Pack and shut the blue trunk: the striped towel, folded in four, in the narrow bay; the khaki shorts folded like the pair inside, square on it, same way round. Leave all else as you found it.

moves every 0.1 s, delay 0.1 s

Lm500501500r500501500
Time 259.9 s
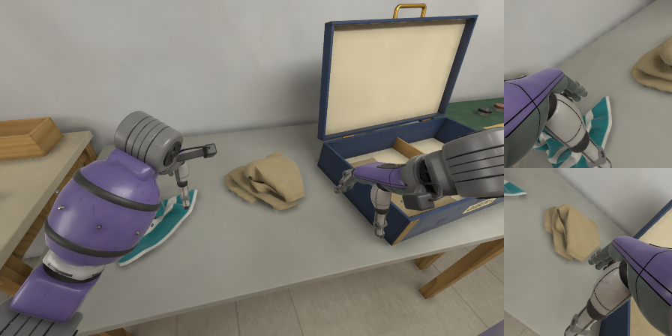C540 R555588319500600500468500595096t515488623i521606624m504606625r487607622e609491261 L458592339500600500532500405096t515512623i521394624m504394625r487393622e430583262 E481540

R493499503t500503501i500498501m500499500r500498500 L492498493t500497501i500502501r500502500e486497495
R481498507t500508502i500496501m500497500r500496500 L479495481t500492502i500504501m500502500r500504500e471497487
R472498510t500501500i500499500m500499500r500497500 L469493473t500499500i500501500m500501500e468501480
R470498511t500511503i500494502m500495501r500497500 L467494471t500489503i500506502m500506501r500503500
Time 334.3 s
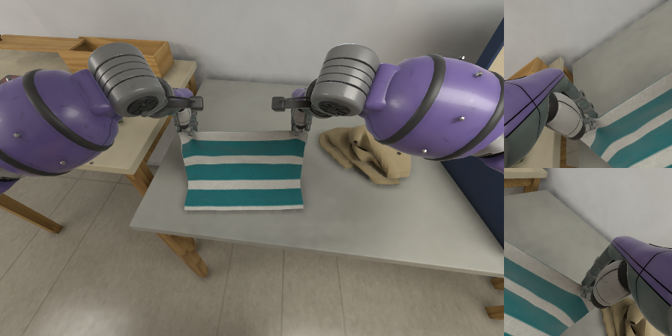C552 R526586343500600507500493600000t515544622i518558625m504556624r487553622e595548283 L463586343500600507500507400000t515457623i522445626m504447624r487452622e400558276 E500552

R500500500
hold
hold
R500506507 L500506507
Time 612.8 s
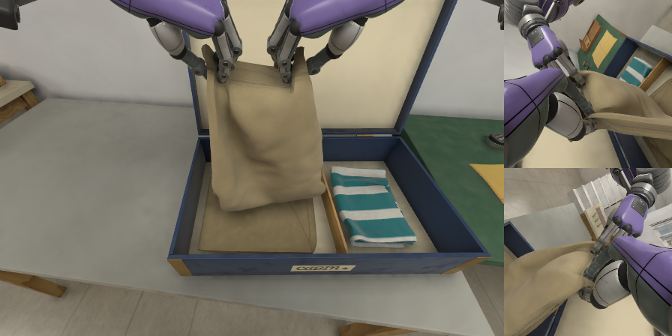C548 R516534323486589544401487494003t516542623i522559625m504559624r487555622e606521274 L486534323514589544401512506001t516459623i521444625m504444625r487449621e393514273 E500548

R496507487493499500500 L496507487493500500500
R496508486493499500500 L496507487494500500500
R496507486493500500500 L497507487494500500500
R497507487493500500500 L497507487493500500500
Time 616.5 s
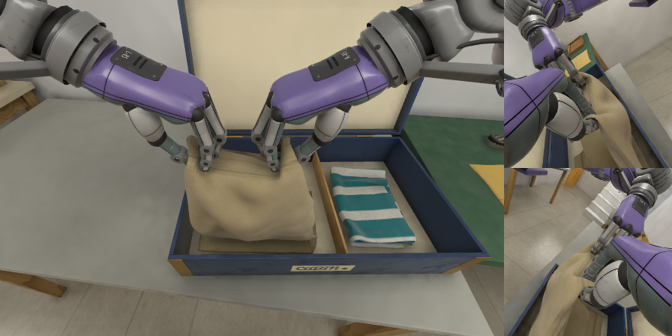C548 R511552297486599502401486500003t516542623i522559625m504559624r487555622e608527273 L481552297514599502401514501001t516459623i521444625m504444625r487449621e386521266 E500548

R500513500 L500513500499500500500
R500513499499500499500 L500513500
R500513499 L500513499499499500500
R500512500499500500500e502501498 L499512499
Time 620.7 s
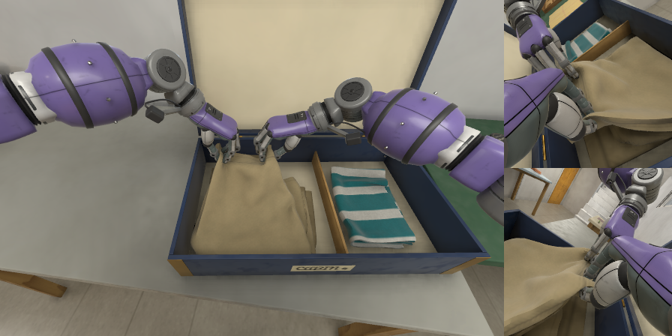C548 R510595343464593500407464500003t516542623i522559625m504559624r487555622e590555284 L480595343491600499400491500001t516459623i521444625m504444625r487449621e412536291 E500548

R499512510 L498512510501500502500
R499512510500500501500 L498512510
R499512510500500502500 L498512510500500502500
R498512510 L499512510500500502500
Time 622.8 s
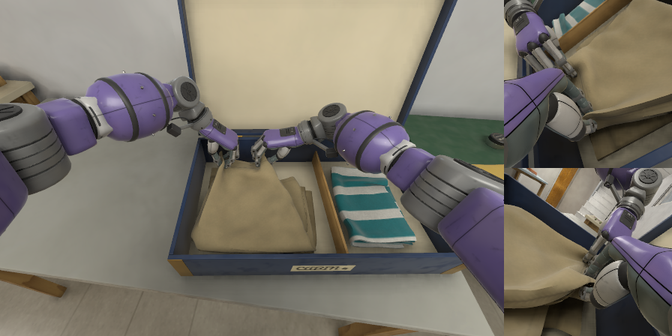C548 R508614355459591500409459500003t516542623i522559625m504559624r487555622e570563291 L478614355486599500401486500001t516460623i521444625m504444625r487449621e426546296 E500548

R500507502 L500507502
R499505502 L500505502
R500502501
hold
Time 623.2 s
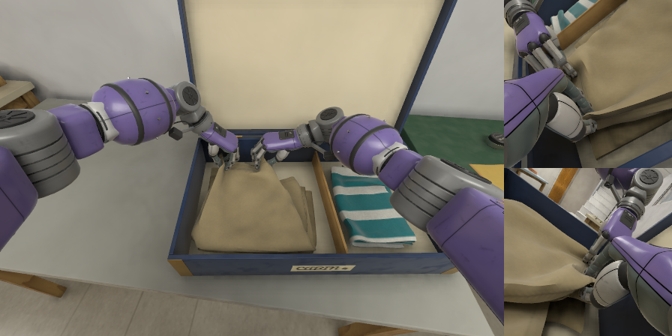C548 R507617356459591500409459500003t516542623i522559625m504559624r487555622e566564292 L478617356486599500401486500001t516460623i521444625m504444625r487449621e428547296 E500548

hold
R501500500
R502501500t500510496i499490497
R503501500t500506498i499493498m500498500r500501500
R503501500t499497500i499498499m500501500r500505500
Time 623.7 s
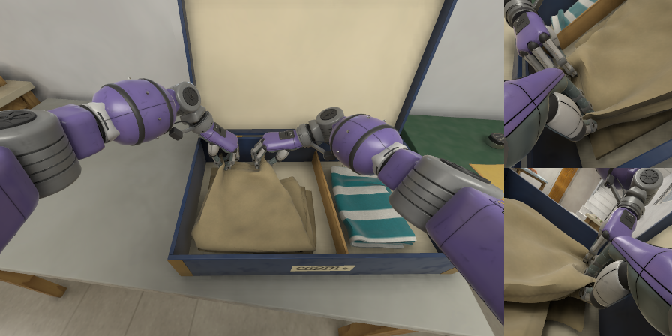C548 R508617356459591500409459500003t516542623i522560626m504559624r487555622e566564292 L478617356486599500401486500001t516460623i521444625m504444625r487449621e428547297 E500548

R503501500t499489502i500503500m500504501r500508500
R503501500t499491502i500501500m500502501r500505500
R503501500t499487501i500506499m500506500r500508500
R503501500t500496500i500502499m500501500r500502500
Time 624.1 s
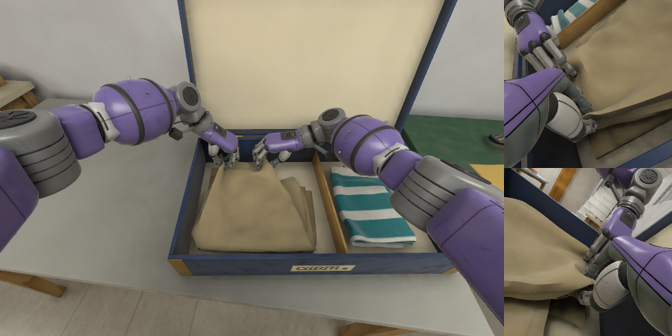C548 R509617356459591500409459500015t515533624i521562626m504562625r487562622e567564291 L478617356486599500401486500001t516460623i521444625m505444625r487449621e428547297 E500548

R504500500t500495500i500505500m500505500r500505500
R505500500t500499500i500502500m500502500r500502500
R506501500t500497500i500503500m500504500r500504500
R506501500
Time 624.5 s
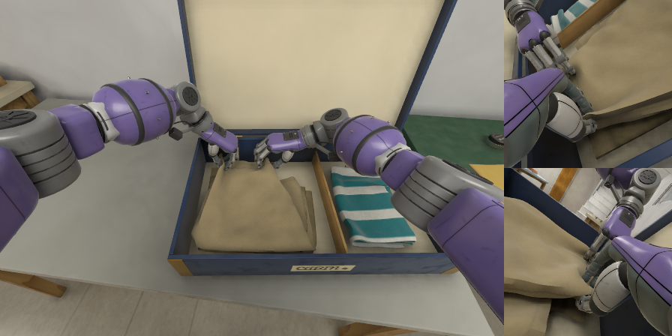C548 R511617356459591500409459500024t515527624i521567625m504566625r487566622e567564291 L478617356486599500401486500001t516460623i521444625m505444625r487449621e428547297 E500548

R506501500t500497500i500502500m500503500r500503500
R506501499i500502500
R506501499t500498500i500502500m500502500r500502500
R506500500
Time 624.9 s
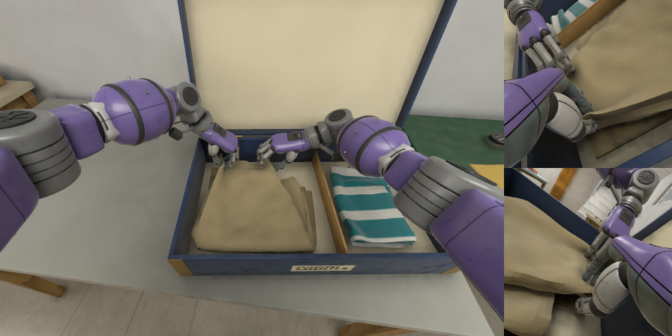C548 R514618356459591500409459500030t515525624i521569625m504569625r487570622e568564291 L478617356486599500401486500001t516460623i521444625m505444625r487449621e428547296 E500548

R508500500
R509499500t500499500i500501500r500501500
R509499500
R509499500m500501500
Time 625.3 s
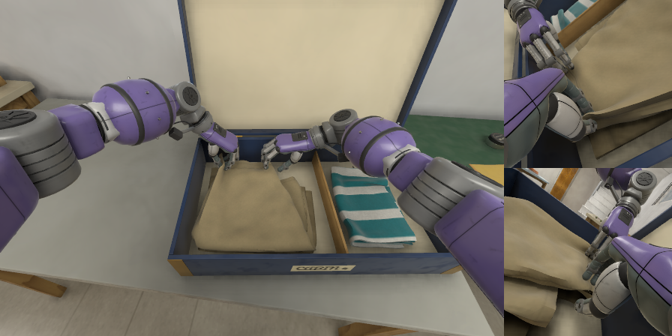C548 R517618356459591500409459500032t514523624i521570625m504571625r487571622e570564291 L478617356486599500401486500001t516460623i521444625m505444625r487449621e428547297 E500548

R508499499
R507499499
R505499500
hold
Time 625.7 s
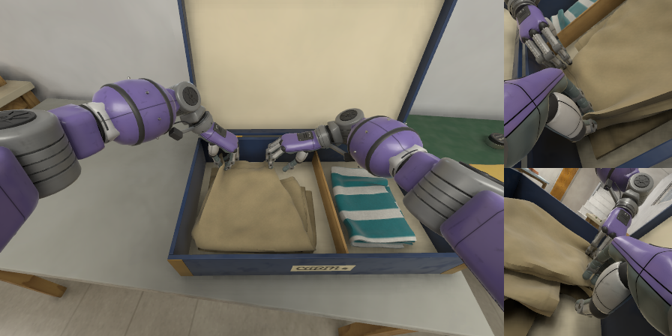C548 R520617355459591500409459500033t514523624i521571625m504571625r487572622e571564290 L478617356486599500401486500001t516460623i521444625m505444625r487449621e428547297 E500548

hold
hold
R501499500 L499500500t501488495i500508497r500499500
R502498499 Lt500495498i500504498m500501499r500496500
R503497499 L499500500t499503501i500499500m500498500r500492500
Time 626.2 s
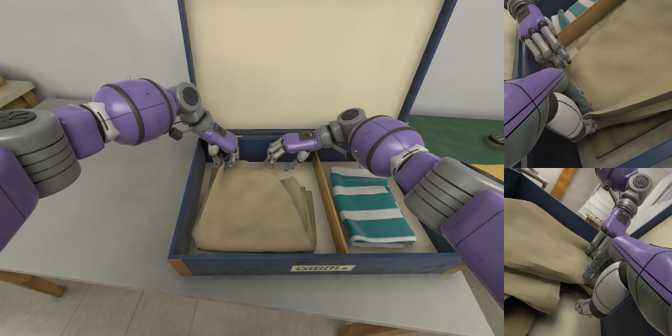C548 R521617355459591500409459500033t514523624i521571625m504571625r487572622e572564290 L478617356486599500401486500001t516460623i521444625m505444625r487449621e428547296 E500548

R502497500e505495500 L499500500t499506501i500497500m500497500r500492500
R502496500e505495500 Lt499510501i500493500m499494500r500492500
R502496500 L499500500t499507500i500496500m499497500r500497500
R503497499 L499500500t500506500i500494500m500495500r500495500
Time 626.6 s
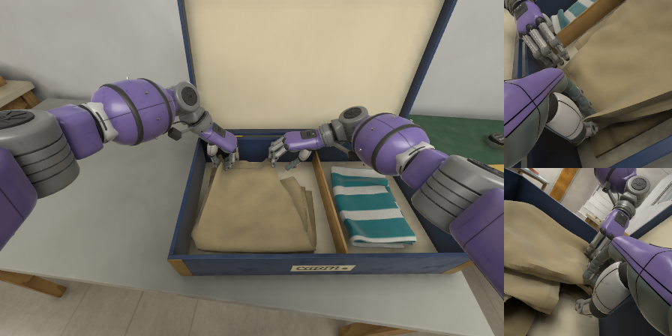C548 R522615355459591500409459500033t514523624i521571625m504571625r487572622e574562290 L477617356486599500401486500013t515467624i521439625m504439625r487439621e428547296 E500548

R503497499 L498500500t500502500i500498500
R502497500 Lt500504500i500495500m500494500r500494500
R502497500 L499500500i500497500m500497500r500497500
R503495499 L499498500t500504500i500496500m500497500r500497500
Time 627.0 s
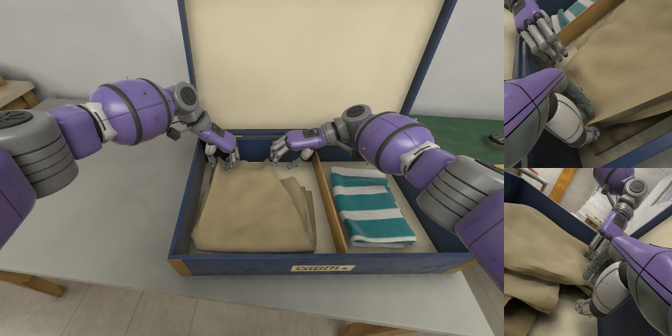C548 R523614355459591500409459500033t514523624i521571625m504571625r487572622e576562289 L477617356486599500401486500022t515472624i521435625m504434625r487434621e427547296 E500548

R504493499 L498495499m500498500r500498500
R504492499 L498493499
R503492499 L498493500t500502500i500499500m500498500r500498500
R503493499 L497494500
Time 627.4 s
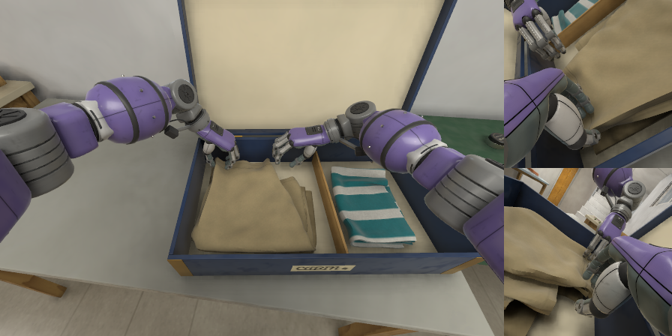C548 R525611355459591500409459500033t514523624i521571625m504571625r487572622e578561289 L476615356486599500401486500028t515474624i521432625m504432625r487432621e426546296 E500548

R504492499 L497493500i500499500
R504490498 L497490499
R504487497 L496488498
R505486497 L495488498
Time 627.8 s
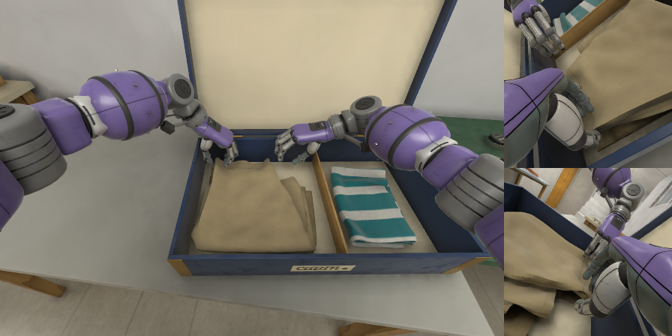C548 R526608354459591500409459500033t514523624i521571625m504571625r487572622e581560288 L475611356486599500401486500030t515476624i521431625m504431625r487430621e424545296 E500548

R504485497 L495487498i500499500m500499500r501499500
R504486497 L495487498e494489500
R504486497500500500500 L495487499t500501500r500499500
R505486497 L495488499
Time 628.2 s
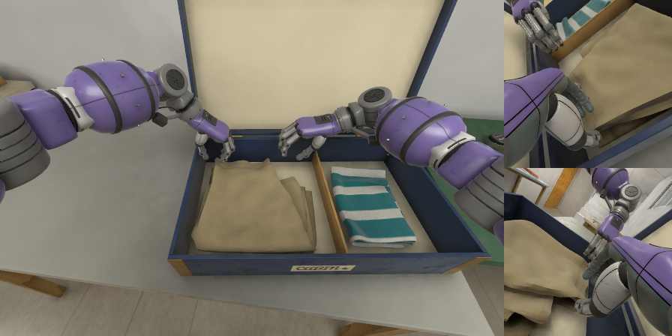C548 R528601353459591500409459500033t514523624i521571625m504571625r487572622e585558286 L473606355486599500401486500031t515476624i521430625m504430625r488429621e421541295 E500548

R505485497 L495487497
R506483493502500498500e517490493 L494484493500500498500
R507481489504500496500e523487488 L492481490500500496500
R508479486504501496500 L491479488500500495500
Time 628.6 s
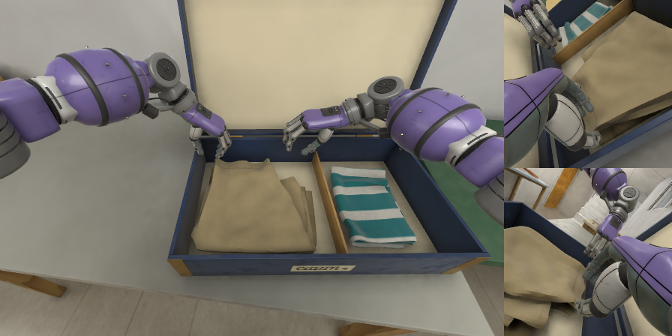C548 R530595351461592501408461499033t514523624i521571625m504571625r487572622e591555284 L470600353487599500401487500032t514477624i521430625m504430625r487429621e417538293 E500548

R509479486504501496500 L491479487499500495500
R509479487504500496500 L491480487499500495500
R508479487504500496500 L492480488500500495500
R508480487505500495500 L491479488500500495500
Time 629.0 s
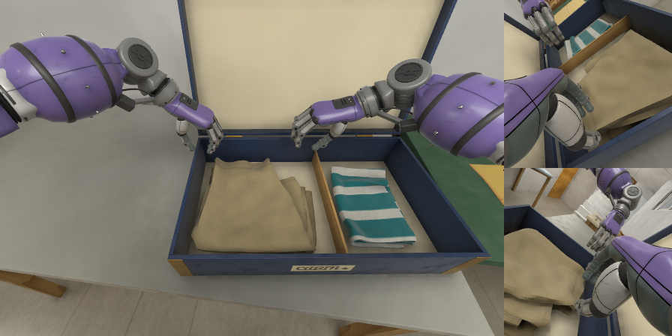C548 R534586345467594508406467498033t514523624i521571625m504571625r487572622e600549278 L467591348495600500400495500032t514477624i521430625m504430625r487429621e408535289 E500548

R508480487505500495500 L491480487499500495500
R508479487504500496500 L492480487499500495500
R508481488504500496500 L492481488500500495500e486493489
R505489492 L495489493
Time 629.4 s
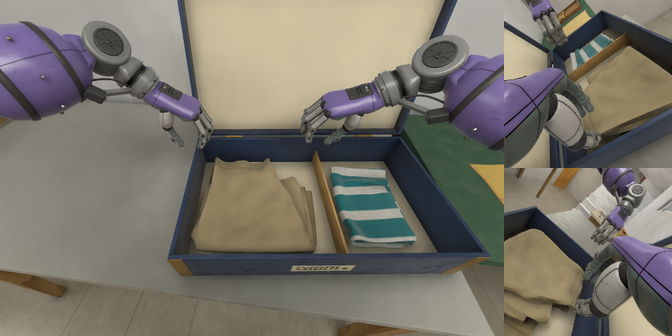C548 R538577340474595515403474496033t514523624i521571625m504571625r487572622e607544272 L463581342502600500400502500032t514477624i521430625m504430625r487429621e400534283 E500548

hold
hold
hold
R500500500 L500500500 E499499
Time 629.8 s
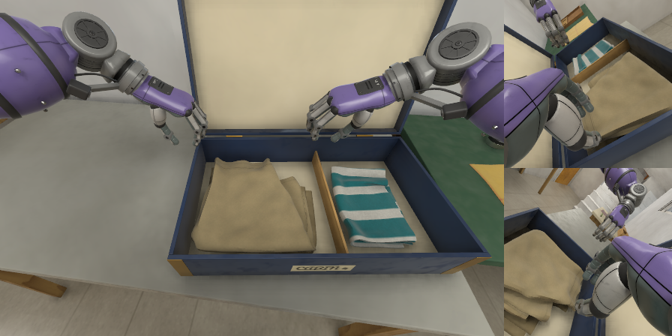C548 R540574338476596517403476496033t514523624i521571625m504571625r487572622e609543270 L462578340505600500400505500032t514477624i521430625m504430625r487429621e398532281 E500548

E491482
E476453
E461423
E453407
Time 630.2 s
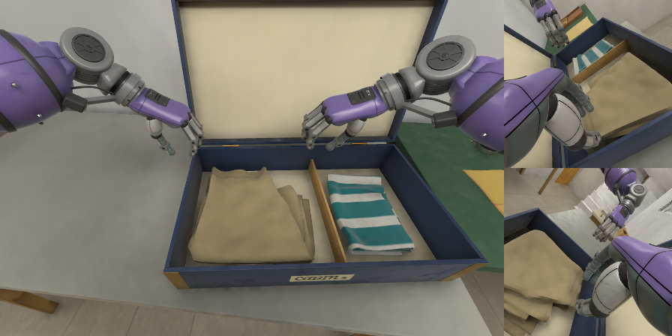C542 R533576339475596515403476490033t514523624i521571625m504571625r487572622e606545275 L456581337505600501400505494032t514477624i521430625m504430625r487429621e395534274 E497541

E456412
E469437
hold
hold
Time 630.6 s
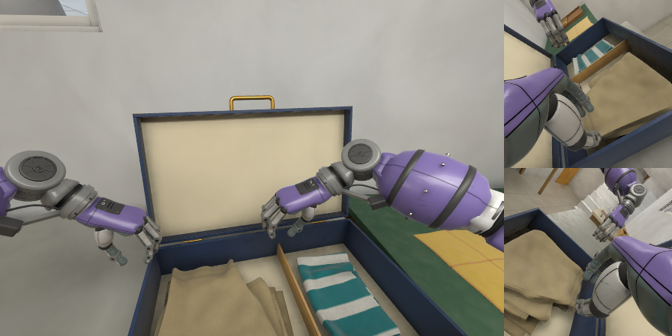C522 R514584341472596511407476474033t514523624i521571625m504571625r487572622e597553292 L438589326505600501403505477032t514477624i521430625m504430625r487429621e389542254 E487522

hold
hold
hold
hold
R499491503499506501500e504493498 L495498493500498499500
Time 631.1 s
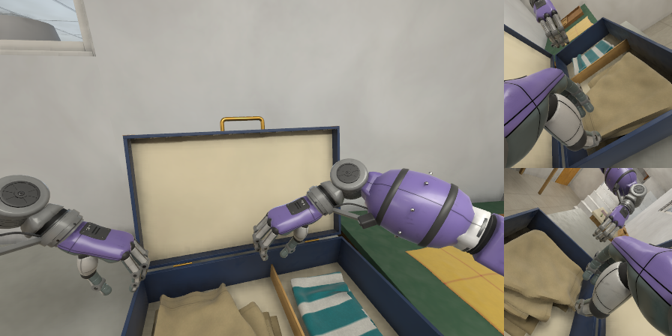C520 R512584342472596510407476472033t514523624i521571625m504571625r487572622e596554293 L436589325504600501403505476032t514477624i521430625m504430625r487429621e389543252 E486520

R499482506498512502500t501499500i500501500r500501500 L490496485500495499500
R498478506498514502500 L487495482500494500500
R498479506498514502500 L488495483500495500500
R498480506498514502500 L488495484500495500500
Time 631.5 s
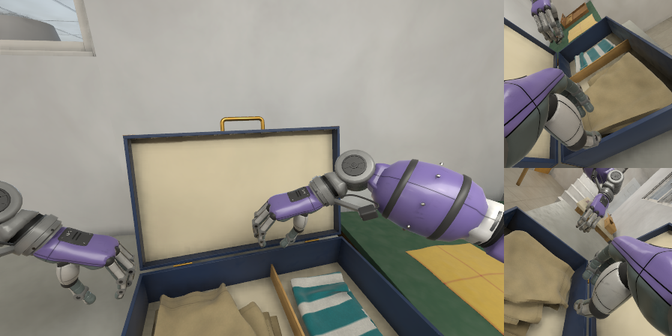C520 R512577344472595512404473489034t515522624i521572625m504571625r487572622e598550292 L432588319505600502405505469032t514477624i521430625m504430625r487429621e385543246 E486520

R499480507498515502500t500499500m500501500 L488496483500494500500
R498480506497514502500 L488496482500495500500
R498479506498514502500 L488495483499495500500
R498480506498514502500 L488495484499495500500
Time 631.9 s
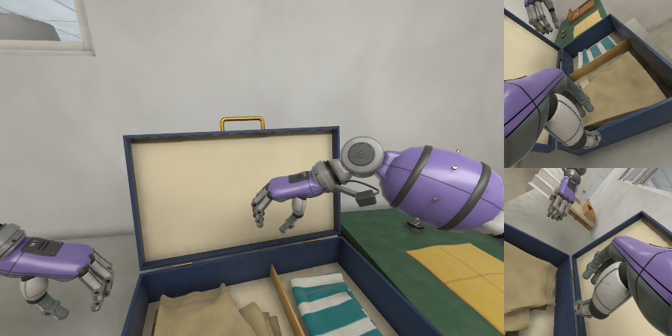C520 R511567347472595515405470514036t515522624i521572625m504572625r487573622e600546291 L426585311505600502408505461032t514477624i521430625m504430625r487429621e380542233 E486520

R499479507498514502500 L488496483500494500500
R497475510499514504500e499487501 L488497482500494499500
R494471514501515505500e499486501 L487497482501493498500
R493468516502515506500 L487498483501493498500
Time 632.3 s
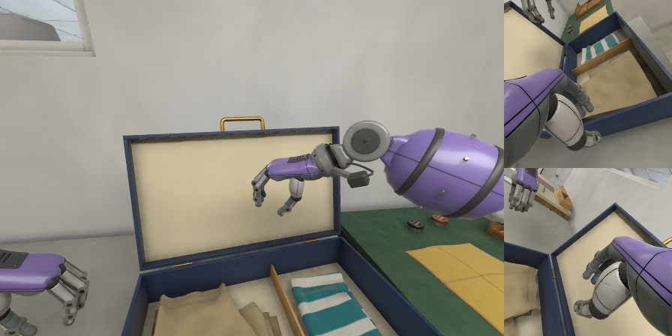C520 R509556352471594520413466534036t515521624i521572625m504572625r487573622e599541291 L421584304506600504412507452032t514477624i521430625m504430625r487429621e377542222 E486520

R493468516501515506500 L487498483501493498500
R494467517501515506500 L488497483501493498500
R494469516502515506500 L488498482501493498500
R493468516502516506500 L488498482501492498500
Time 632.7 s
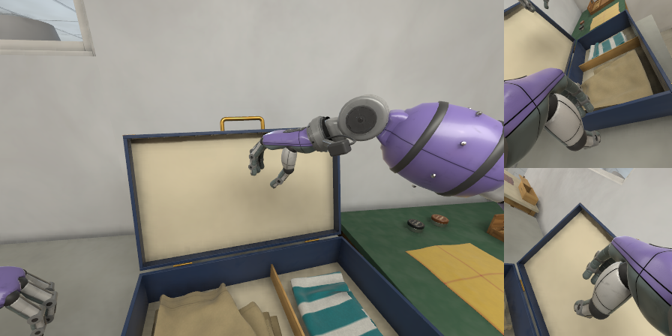C520 R506542360468590529426458552036t515521624i521572625m504572625r487573622e596536293 L415583296508600506418510443032t514477624i521430625m504430625r487429621e376542210 E486520

R493469516502515506500 L488498482501492498500
R493469516502515506500 L488498483501493498500
R493469516502515506500e487483506 L488498483501493498500
R493473515502513504500 L490499486501494498500
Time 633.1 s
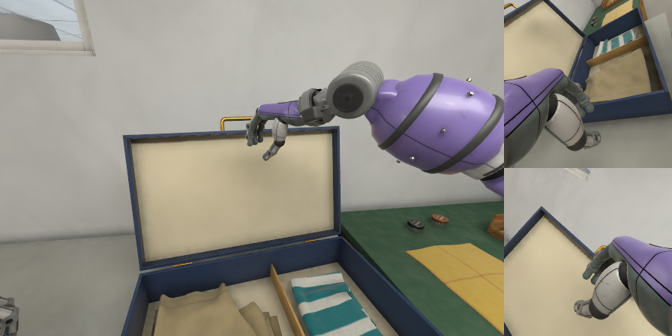C520 R504530366468587537441451565036t515521624i521572625m504572625r487573622e592532296 L411582289510599509425513435032t514477624i521430625m504430625r487429621e376542201 E486520

R494477515502512502500 L491500488501495498500
R493480516503512501500 L492500489502495498500
R493479516503511501500 L492500489502495498500
R493479515503511501500 L492501488501495499500
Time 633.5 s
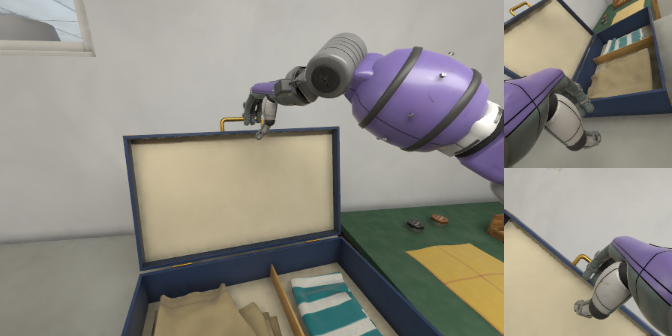C520 R501520373472585545456447572036t515521624i521572625m504572625r487573622e585526299 L407582284512599512431517430032t514477624i521430625m504430625r487429621e378541191 E486520

R493479515503511501500 L492500489501495499500
R493479515503511501500 L492500489502495498500e505504481
R494481515503510501500 L493500490502495498500
R493486517502508501500 L494500491502496499500
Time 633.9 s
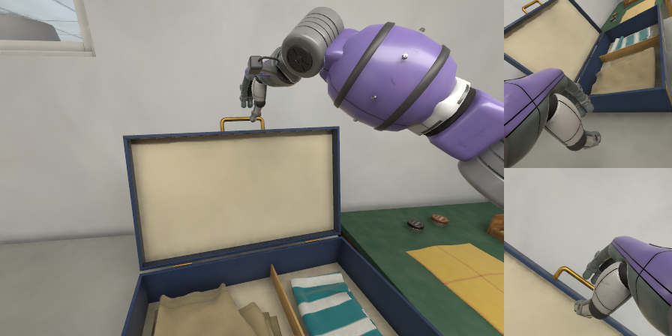C520 R498510380479583552469444577036t515521624i521572625m504572625r487573622e575520302 L403582279513598516437520425032t514477624i521430625m504430625r487429621e380541183 E486520

R494492518501506500500 L495500493501497499500
R494495519501505500500 L495500495501498499500
R494496519501505500500e481493502 L495500495501498499500
R494496519500505500500 L495500495501498499500
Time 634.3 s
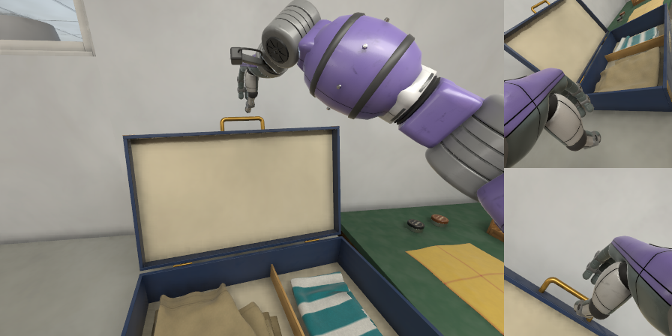C520 R496507388483582555476443579036t515521624i521572625m504572625r487573622e566517304 L401582277514597518441523423032t514477624i521430625m504430625r487429621e382542178 E486520

R494495517500504500500 L496500495501498499500
R496498511 L497500497
R499499504501501500500
L500500500
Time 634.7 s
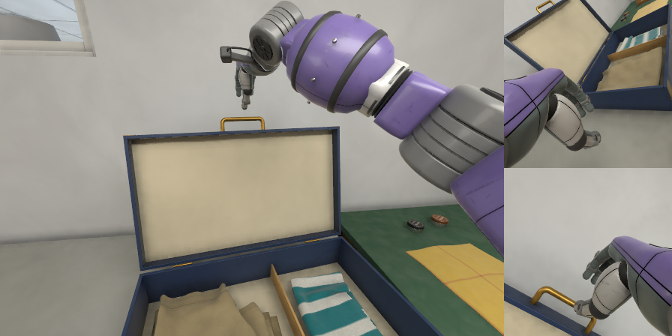C520 R494505394486582555480443580036t515521624i521572625m504572625r487573622e557514305 L400582275514597519443524422032t514477624i521430625m504430625r487429621e384542175 E486520

hold
R500502501
R499506504t500501500i500499500m500499500
R498511508m500498500r500499500
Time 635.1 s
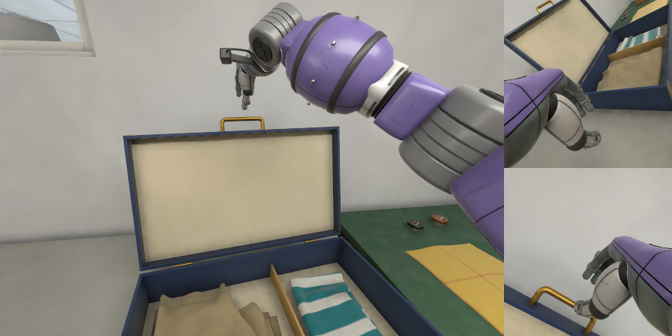C520 R494506395486582556480443579036t515522624i521572625m504572625r487573622e557515305 L400582275514597519443524422032t514477624i521430625m504430625r487429621e384542175 E486520

R497513510t500505500i500498500
R498513511t500502500m500498500r500498500
R498513510t500503500
R498514510t500507498i500496499m500497499r500498500
